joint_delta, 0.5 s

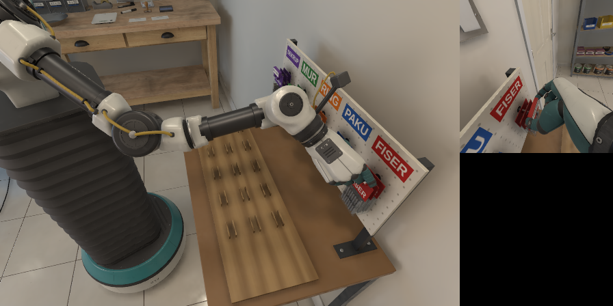R joints 33 46 60 -3 -60 110, 519 -742 307, 67 -23 -71, -31 -95 1, 29, tips 15 16 124, 15 75 125, 7 45 62, -10 43 56, -22 42 51. Torso joints 450. Base. Camera 97 -874 716, 38 59 -71, 83 -55 -1

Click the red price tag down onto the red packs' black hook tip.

R497488472482529514484t501522496i503478495m500500500r500500500l501499501 B500500500
